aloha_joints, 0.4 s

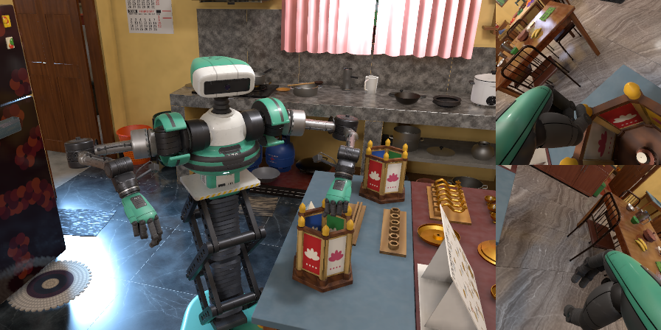R joints 102 104 -89 122 92 -63 3, 396 -401 331, 0 0 -100, 96 26 0, 34, tips 15 22 124, 24 71 125, 6 71 125, -10 40 66, -21 39 60. L joints 73 69 -69 112 92 -58 -14, 465 196 267, 0 0 -100, -60 80 0, 0, tips 35 -65 102, 21 -42 64, 6 -40 64, -10 -38 59, -22 -37 55. Torso joints 316. Base. Camera 1491 -624 1031, -82 41 -40, 45 89 -2
[1.266, 1.209, -1.207, 1.963, 1.608, -1.011, -0.236, 0.00, 0.035, -0.065, 0.102, 0.021, -0.042, 0.064, 0.006, -0.040, 0.064, -0.010, -0.038, 0.059, -0.022, -0.037, 0.055, 1.779, 1.821, -1.549, 2.124, 1.597, -1.092, 0.046, 0.35, 0.015, 0.022, 0.124, 0.024, 0.071, 0.125, 0.006, 0.071, 0.125, -0.010, 0.040, 0.066, -0.021, 0.039, 0.060, 0.316, 0.000, 0.000, 0.000]

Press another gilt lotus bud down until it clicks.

[1.233, 1.122, -1.241, 1.939, 1.591, -0.983, -0.300, 0.00, 0.034, -0.065, 0.102, 0.021, -0.042, 0.064, 0.006, -0.040, 0.064, -0.011, -0.038, 0.059, -0.022, -0.037, 0.055, 1.778, 1.821, -1.550, 2.125, 1.597, -1.091, 0.046, 0.36, 0.015, 0.022, 0.124, 0.024, 0.071, 0.125, 0.006, 0.072, 0.125, -0.010, 0.040, 0.066, -0.021, 0.039, 0.059, 0.316, 0.000, 0.000, 0.000]
